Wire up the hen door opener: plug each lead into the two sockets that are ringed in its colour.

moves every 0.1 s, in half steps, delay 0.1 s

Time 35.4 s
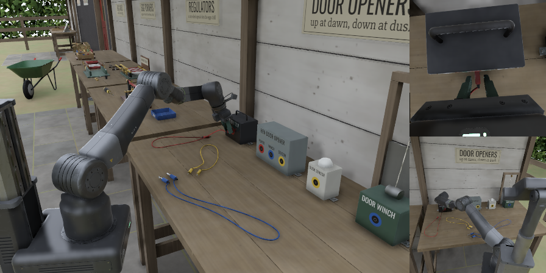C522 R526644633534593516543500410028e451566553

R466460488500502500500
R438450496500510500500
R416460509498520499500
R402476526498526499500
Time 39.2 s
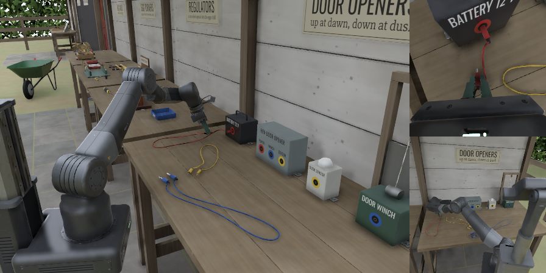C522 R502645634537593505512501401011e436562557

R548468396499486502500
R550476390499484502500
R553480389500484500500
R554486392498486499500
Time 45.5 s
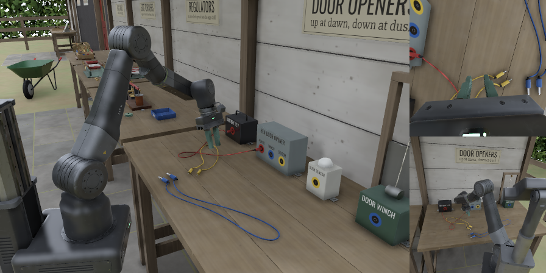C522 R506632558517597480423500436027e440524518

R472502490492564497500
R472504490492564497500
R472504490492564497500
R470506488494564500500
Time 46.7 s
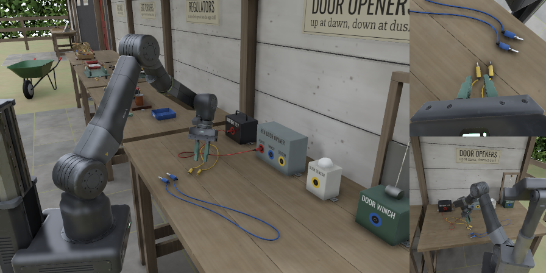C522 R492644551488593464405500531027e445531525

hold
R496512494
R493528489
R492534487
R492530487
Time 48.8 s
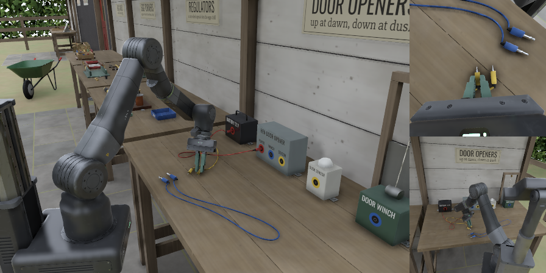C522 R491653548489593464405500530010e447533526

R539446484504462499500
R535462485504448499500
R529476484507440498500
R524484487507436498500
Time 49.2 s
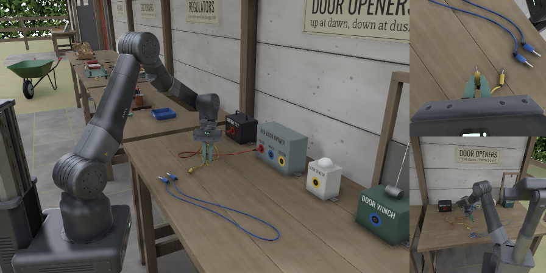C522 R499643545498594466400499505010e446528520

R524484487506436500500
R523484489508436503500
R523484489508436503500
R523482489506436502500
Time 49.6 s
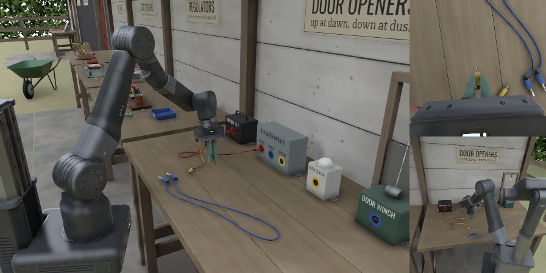C522 R505640543512596474409500458010e443524515

R523484489505438504500
R527486490505438504500
R531488490503436503500
R538488488501436503500
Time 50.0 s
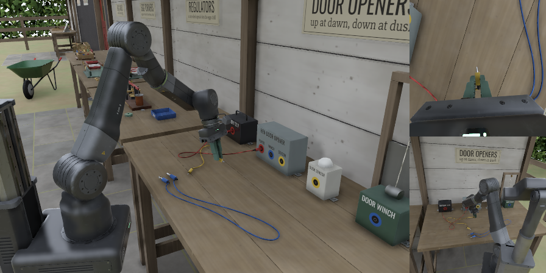C522 R510637541520597485439500421010e442520509

R544490488500436500500
R555496489501436498500
R565500489499436496500
R582504490499436491500
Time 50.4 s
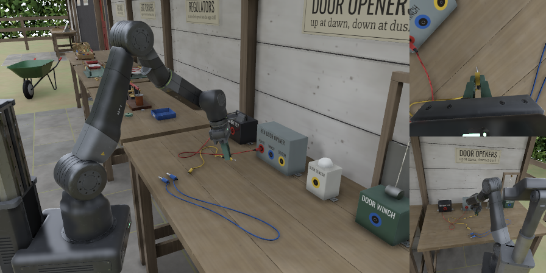C522 R520636539523597496483501401010e445520505

R596510491500438487500
R608516495503446486500
R610518500505456485500
R595518507505470487500
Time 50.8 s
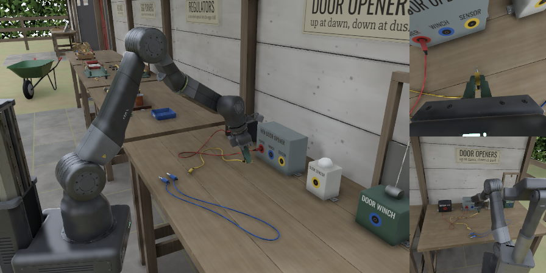C522 R541639537530595509527500404010e457526504

R575514515503484492500
R557508520501492496500
R542506514
R523502508
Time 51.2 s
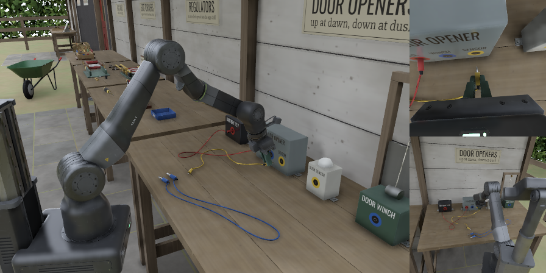C522 R559643540533593516542500409010e468534506

R506498502501500498500
hold
hold
R498496499
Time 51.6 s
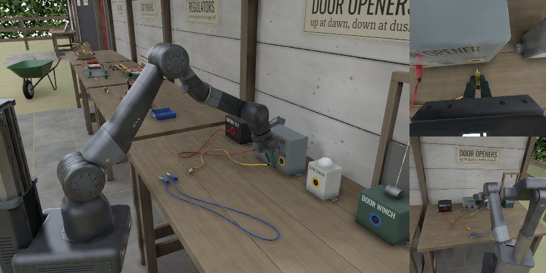C522 R562644541534593516542500409010e470536507

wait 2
R506496502
R513494506
R514496507
R511496504
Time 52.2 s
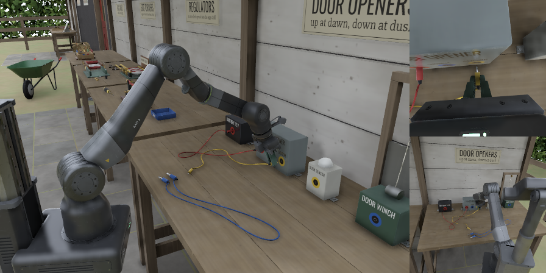C522 R564644542534593516542500409010e471537508

R509496503500498500500
R508496503
R506496502500500500500
hold
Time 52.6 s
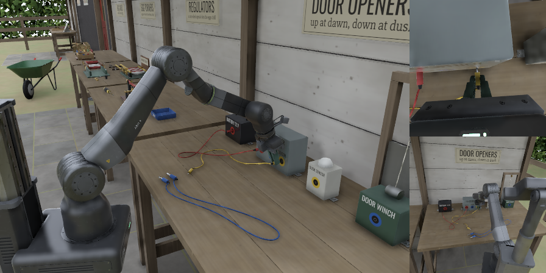C522 R566644543534593516543500410010e472539508

hold
R509496503
R516496508
R520496509
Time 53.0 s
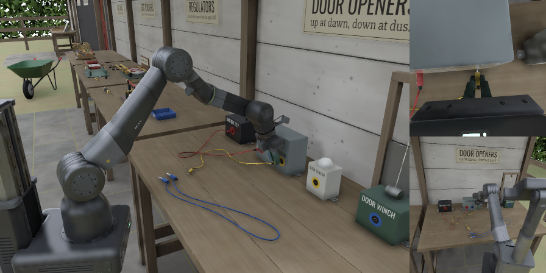C522 R567643544533593516543500409010e473540509

R522496510
R520496509
hold
hold
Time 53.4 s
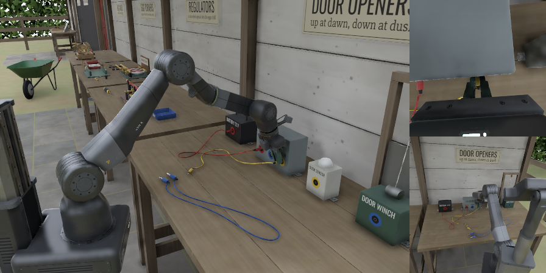C522 R568643545531594515543500409010e475542509

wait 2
R504496501
R494496498
R492496497
hold
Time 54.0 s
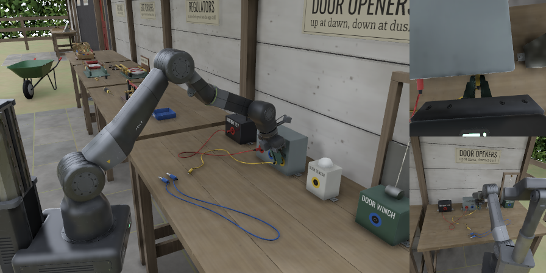C522 R568643545534593516542500409010e474541509

hold
R494496498500500500518
hold
hold
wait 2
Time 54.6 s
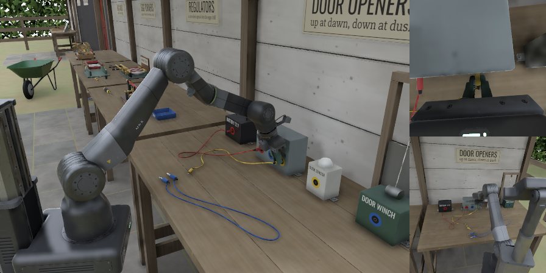C522 R568644545534593516542500409022e473541509

hold
hold
hold
R482476490
R465456486499504502500
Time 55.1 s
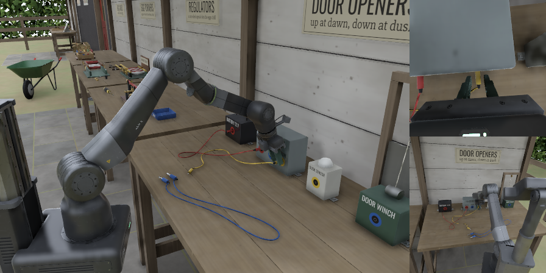C522 R567643544534593516542500409028e473540509

R443444489497522508500
R426452494495540513500
R421462502496552518500
R425474510497558520500
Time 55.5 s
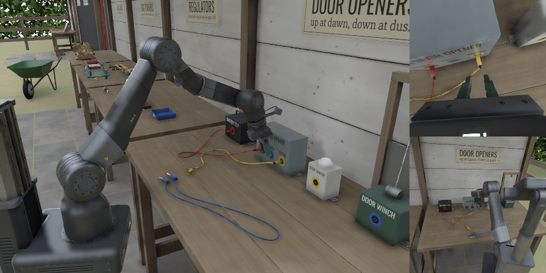C522 R554633543530595507523500403028e464532507

R426482513498560518500
R426482513500560517500
R423484514503560516500
R425486516504562512500
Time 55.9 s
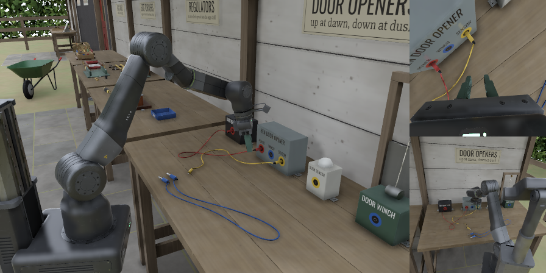C522 R538629546517598496478500402028e457528509

R425490516504564508500
R425492514502562505500
R425494514499562502500
R425500514498564499500
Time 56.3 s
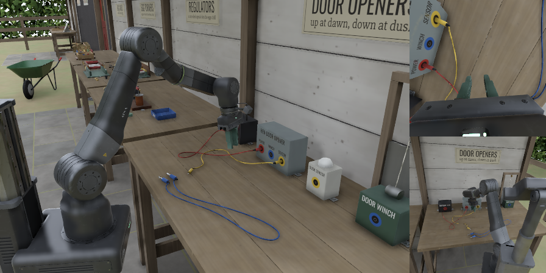C522 R522628550510599492436500423028e450525510

R425502514495564496500
R428504513493562496500
R428508513489562496500
R427510511485562495500
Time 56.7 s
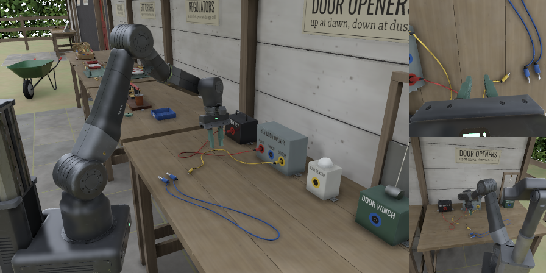C522 R506630553507598484408500461028e442522513

R428512511482560496500
R427516509482558498500
R431532504481556500500
R436546495482548502500
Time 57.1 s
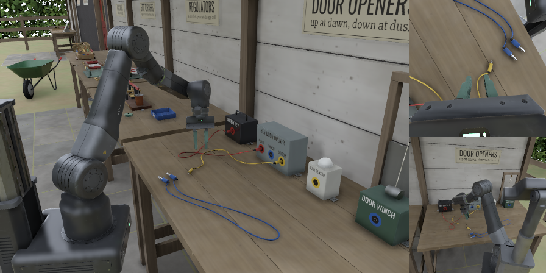C522 R491634556499595469400500505028e438524519

R457548489490532503500
R479538487497514501500
R491520489500504500500
R498504495
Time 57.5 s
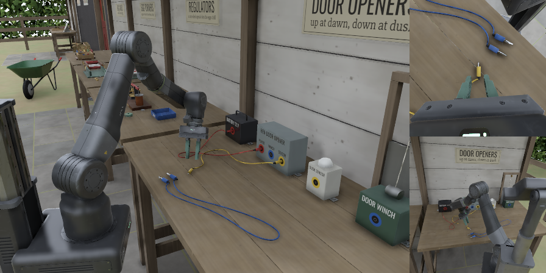C522 R483643554491593464403500524028e439528525

hold
hold
hold
R496514494
R494530492
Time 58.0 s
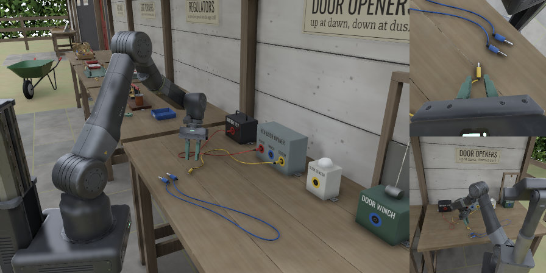C522 R483644554491593464403500524028e439528525

R493534489
R496530488500498500500
R496526488
R496522488
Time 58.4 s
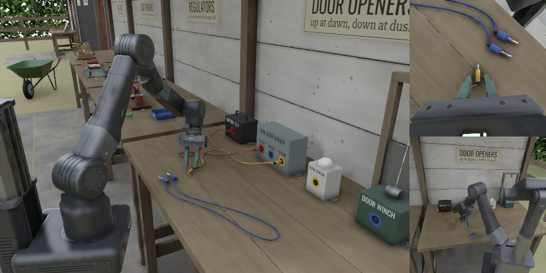C522 R482652552491593463403500524028e441531528

R496512492
hold
hold
R499498497500500500472
hold
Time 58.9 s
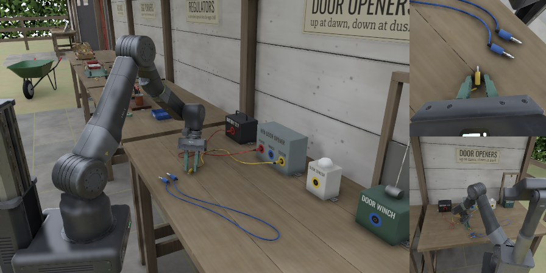C522 R481654551491593463403500524028e442532529

hold
hold
hold
hold
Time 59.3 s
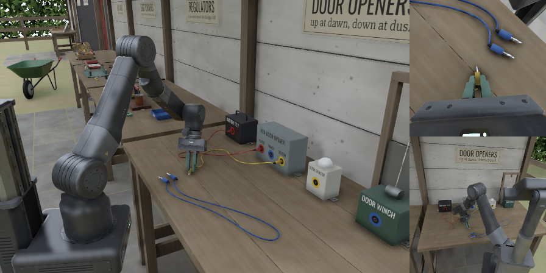C522 R481655551491593463403500524011e442532529

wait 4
R511474491
R523452483502498501500
R540438471504488499500
R553434463507476498500
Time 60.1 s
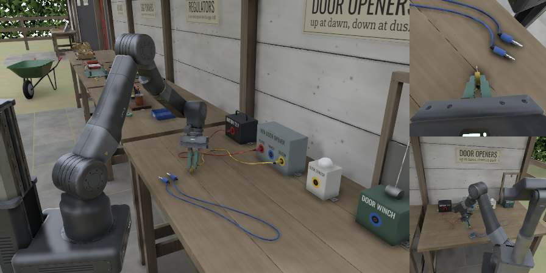C522 R484650549491593464403499523010e442530525

R566436457513460498500
R576442452519448500500
R579448449519442500500
R578452451516440501500
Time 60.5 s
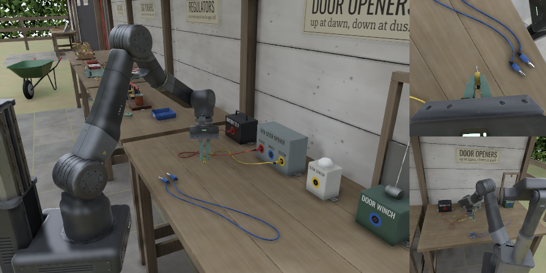C522 R498637540500596472400499495010e442522513

R576458450514438503500
R577464448511438504500
R578472446509438503500
R580478447505438504500
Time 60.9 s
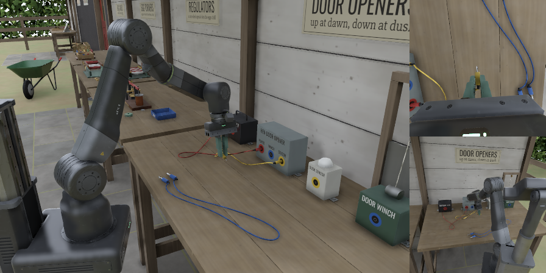C522 R515628530508599485413499451010e444518501

R580486447502438501500
R578494446500436500500
R578502445499436497500
R580510445498438493500
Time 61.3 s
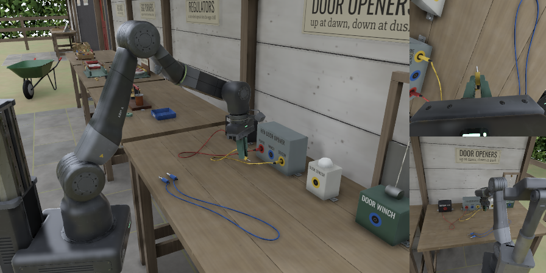C522 R533626518511599492444500417010e452520496

R580516447498438489500
R578522446496438486500
R577530448497440484500
R578536451500440481500
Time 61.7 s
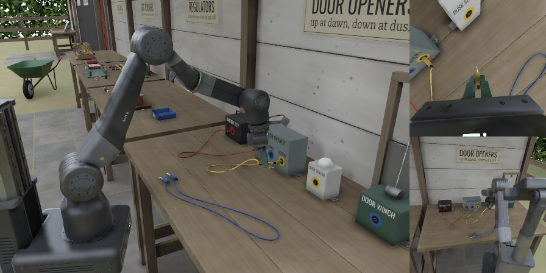C522 R551630507520598498488500401010e462524492

R581540456503442480500
R581540462504446482500
R575534479503460486500
R566524498503474491500
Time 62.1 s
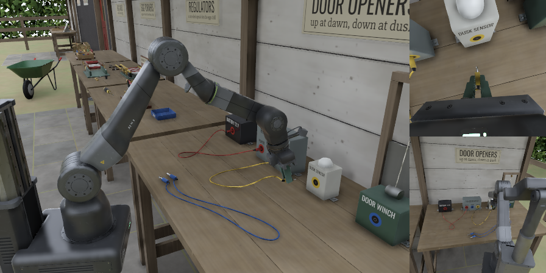C522 R569639497531595510530501405010e473532486

R554514510502486494500
R540510512
R520504509
R505498504
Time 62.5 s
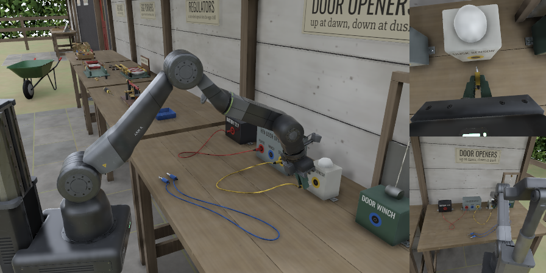C522 R581644498533593516542500409010e482540486

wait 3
R498496499
hold
R497496501
hold
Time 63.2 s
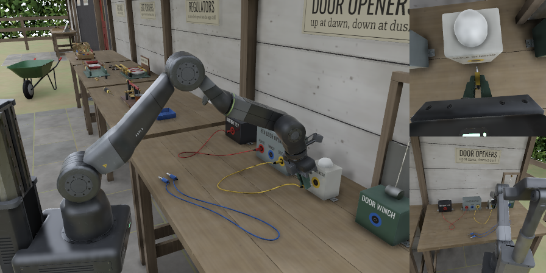C522 R582644498534593516542500409010e483541486

hold
hold
R506494502500498500500
R513494506
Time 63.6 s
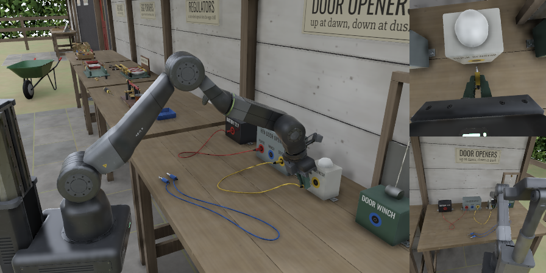C522 R582644499534593516542500409010e483541487

R514496507
R511496506501500498500
R509494505
R509494505
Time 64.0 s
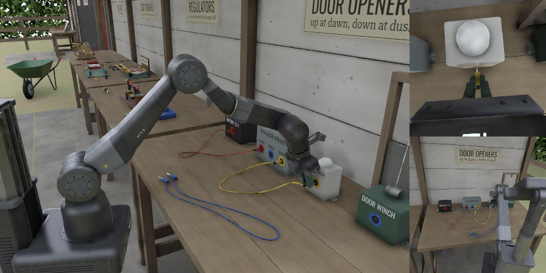C522 R585644500534593516543500410010e485543487

hold
hold
hold
R509496505
R516496508
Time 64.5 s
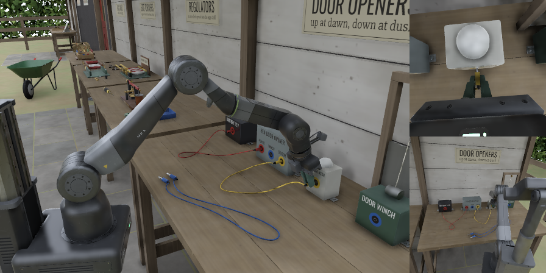C522 R586644501534593516543500410010e485544488

R519496511
R523496512
hold
hold
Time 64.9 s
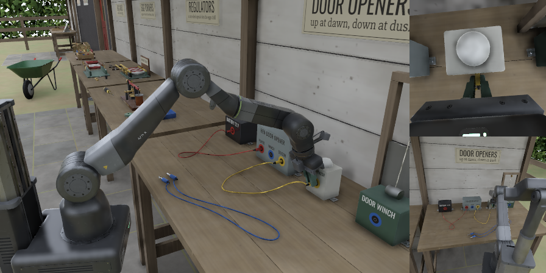C522 R588644501532594515543500410010e487547488

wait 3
R509496505
R503496503
R497496501
R494496500
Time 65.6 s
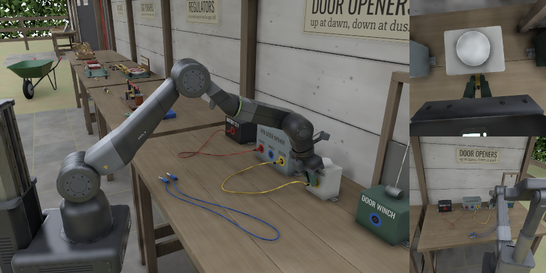C522 R588644501533593515543500410010e487546488

hold
R494494500
hold
hold
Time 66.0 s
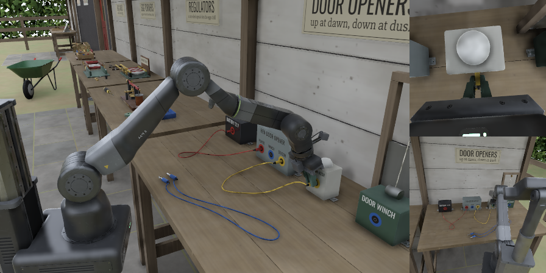C522 R588644501534593516543500410010e486545488

R494494500500500500517
hold
hold
hold
hold
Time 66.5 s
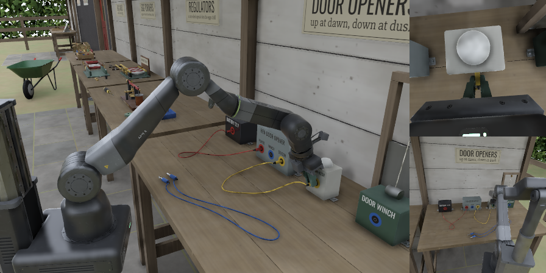C522 R588644501534593516542500409014e486545488

hold
hold
hold
hold
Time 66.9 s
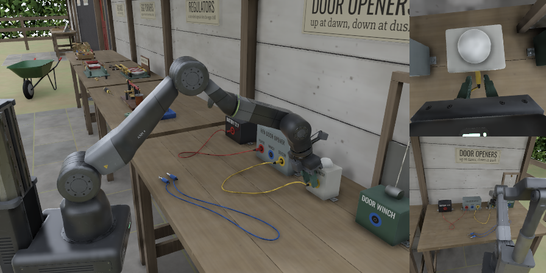C522 R588644501534593516543500410027e486545488

hold
R484478492500498500503
R462458487500496500500
R430452495500482500500
R403462511500466500500
R388476525500452500500
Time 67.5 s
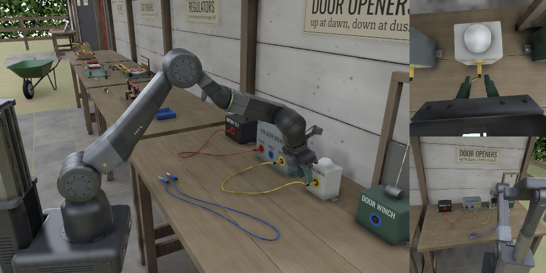C522 R580637500533593518548500412030e479537486

R381490533500444500500
R379498539499440502500
R378498540501440503500
R377498538501440503500
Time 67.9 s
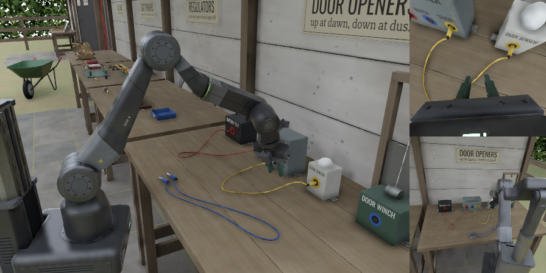C522 R555635507524593529578499437030e465525485

R376496535500440500500
R376496535500440500500
R376498535499440502500
R378498536499440502500
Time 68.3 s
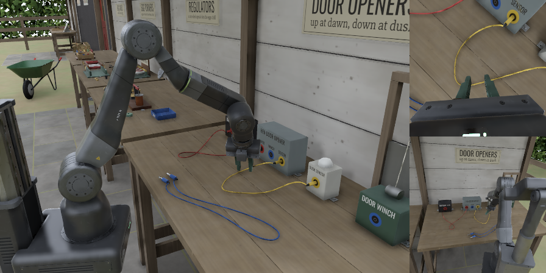C522 R528635515509593536597499477030e453518484

R378498536501440503500
R376496534501438503500
R377496532500438500500
R377498532500440500500
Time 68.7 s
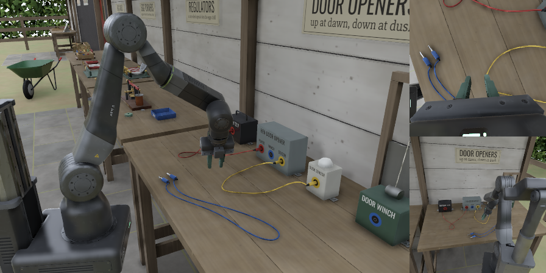C522 R502635522492593537598500522030e443513486

R379504532500444500500
R394518531499452502500
R414532528499462502500
R443538523501478503500
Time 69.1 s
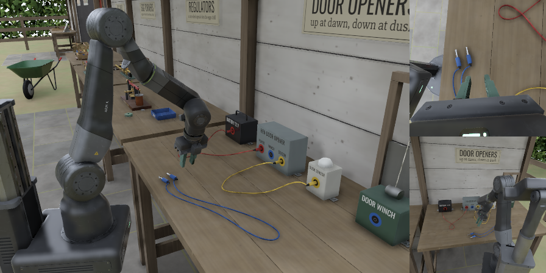C522 R477637529478593530581500559030e433511488

R469534515502490501500
R487518506
hold
hold
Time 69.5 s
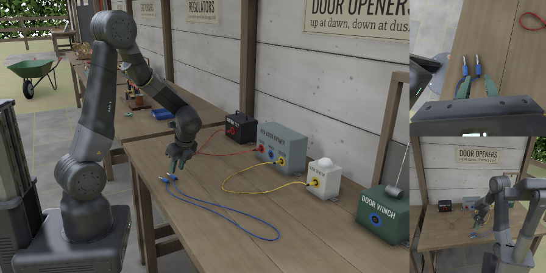C522 R469644533475593528573500568030e435513493

hold
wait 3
R501498498
hold
R500498500
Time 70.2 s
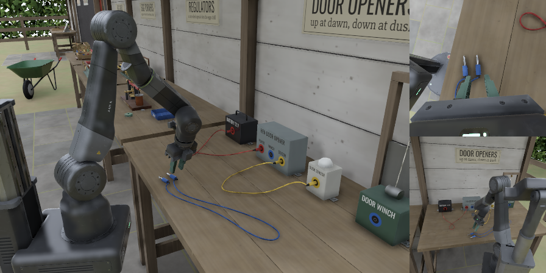C522 R469644533475593528574500568030e435513493

hold
hold
R494514504
R490528511
R489532513
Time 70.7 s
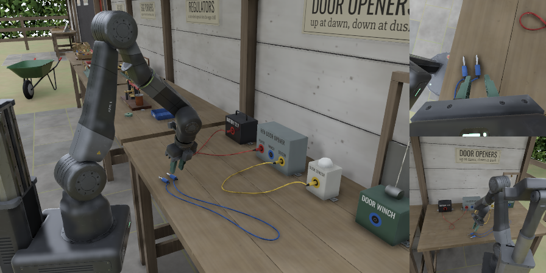C522 R468645534475593528574500568030e436513495

R490530511
R490528509
R494522506
R497512503
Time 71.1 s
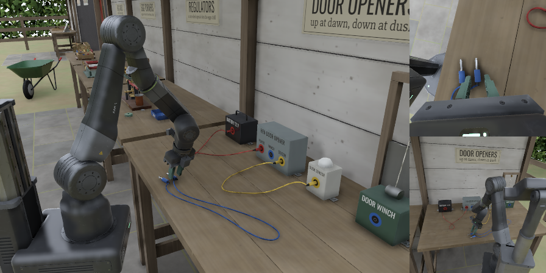C522 R466653536475593528574500568030e440516500

hold
R498496499500500500500
R499496497500500500469
hold
hold
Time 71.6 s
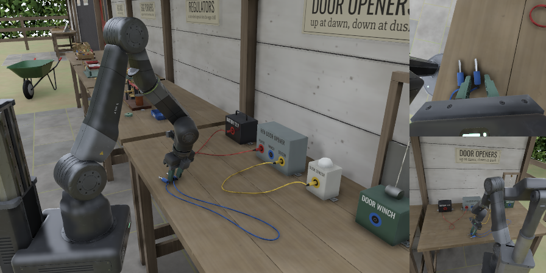C522 R466655537475593528574500568030e441517502

hold
hold
hold
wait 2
R512474502
